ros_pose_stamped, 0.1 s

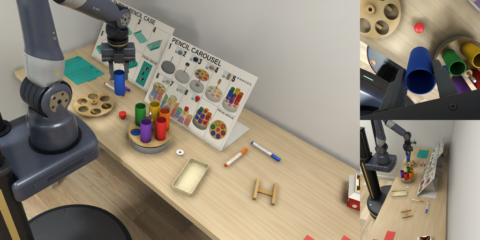R 344 27 223, 0 0 -100, 81 -58 0, 38. Base. Camera -305 -831 907, 59 50 -63, 69 -72 7
pose: {position: {x: 0.3441, y: 0.0274, z: 0.2229}, orientation: {x: -0.889, y: -0.457, z: 0.002, w: 0.001}}
gripper: {position: 0.0376}
base: {forward: 0.0000, left: 0.0000, turn_left: 0.000}

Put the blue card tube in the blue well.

pose: {position: {x: 0.3356, y: -0.0249, z: 0.2368}, orientation: {x: -0.889, y: -0.457, z: 0.004, w: -0.002}}
gripper: {position: 0.0359}
base: {forward: 0.0001, left: 0.0001, turn_left: 0.000}
